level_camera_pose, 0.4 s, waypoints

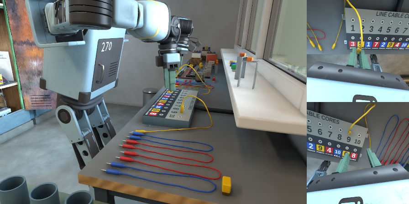R 64 193 767, 8 100 -3, 22 -5 -97, 52. L 135 182 1126, -10 99 -6, -43 -9 -90, 11. Base. Camera 347, 1 32 95, 100 -2 0
R516548442508600497522495403052 L534545532490599494457491410011 B500500500

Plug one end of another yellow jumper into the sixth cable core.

R501553429468593485531495405052 L536543496528593475445495417000
